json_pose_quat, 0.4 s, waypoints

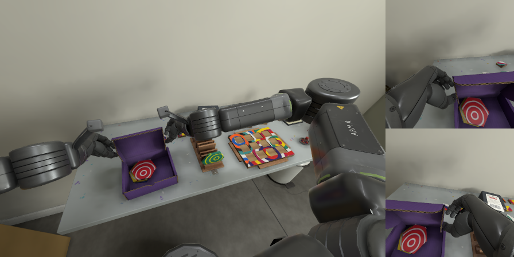R 465 -83 158, 19 47 -86, 96 -28 6, 20, tips 15 29 124, 22 64 125, 4 64 125, -12 64 122, -28 67 109. L 467 106 157, 19 -42 -89, -95 -31 -6, 18, tips 15 -30 124, 21 -63 125, 4 -63 125, -12 -64 122, -28 -66 109. Base. Camera 91 -30 547, 68 -27 -69, -36 -93 2
{"right": {"position": [0.465, -0.083, 0.158], "rotation": [0.135, -0.767, -0.586, -0.224], "gripper": 0.020, "thumb": [0.015, 0.029, 0.124], "index": [0.022, 0.064, 0.125], "middle": [0.004, 0.064, 0.125], "ring": [-0.012, 0.064, 0.122], "little": [-0.028, 0.067, 0.109]}, "left": {"position": [0.467, 0.106, 0.157], "rotation": [0.113, 0.782, -0.577, 0.207], "gripper": 0.018, "thumb": [0.015, -0.030, 0.124], "index": [0.021, -0.063, 0.125], "middle": [0.004, -0.063, 0.125], "ring": [-0.012, -0.064, 0.122], "little": [-0.028, -0.066, 0.109]}, "base": [0.000, 0.000, 0.000]}

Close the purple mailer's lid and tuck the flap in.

{"right": {"position": [0.459, -0.077, 0.155], "rotation": [0.138, -0.751, -0.608, -0.217], "thumb": [0.017, 0.029, 0.124], "middle": [0.004, 0.065, 0.125]}, "left": {"position": [0.458, 0.103, 0.155], "rotation": [0.120, 0.767, -0.598, 0.199], "gripper": 0.008, "thumb": [0.015, -0.036, 0.122], "index": [0.021, -0.059, 0.124], "middle": [0.004, -0.060, 0.124], "ring": [-0.012, -0.057, 0.121], "little": [-0.028, -0.060, 0.109]}, "base": [0.001, -0.001, 0.000]}
